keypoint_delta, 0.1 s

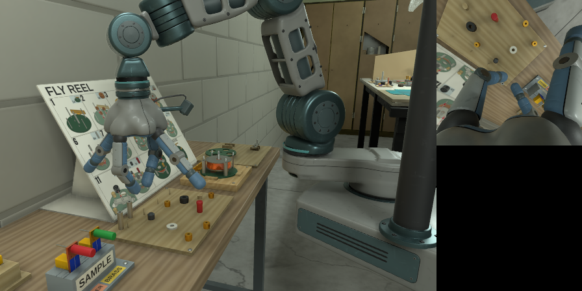R -147 217 575, 1 100 0, -39 1 -92, 16, tips 0 -18 157, 124 0 139, 0 17 157, -124 0 138. Base. Camera 317, 0 25 97, 100 1 0

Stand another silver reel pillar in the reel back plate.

R462511502494500496499500504t500501500i500500500m500499500r500500500 B500500500
